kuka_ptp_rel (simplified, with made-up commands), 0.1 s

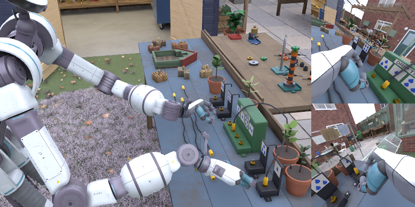R joints 42 22 -13 90 -19 -51 109, 894 -351 73, 78 23 -58, 36 -93 12, 14, tips 25 34 133, 26 82 135, 9 55 93. L joints 64 25 -61 88 -21 -77 146, 891 108 73, 80 -22 -55, -34 -93 -12, 14, tips 24 -34 133, 26 -83 136, 8 -54 92. Torso joints 483. Base. Camera 468 -1301 954, 8 87 -48, 99 -11 -4

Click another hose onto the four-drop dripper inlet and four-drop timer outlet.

R: PTP_REL {A1 0.27, A2 1.13, A3 -1.32, A4 1.38, A5 1.28, A6 -2.36, A7 -2.86}
R: GRIP(14.8)
L: PTP_REL {A1 0.36, A2 2.25, A3 -0.36, A4 1.91, A5 2.03, A6 0.04, A7 -3.55}
L: GRIP(14.2)
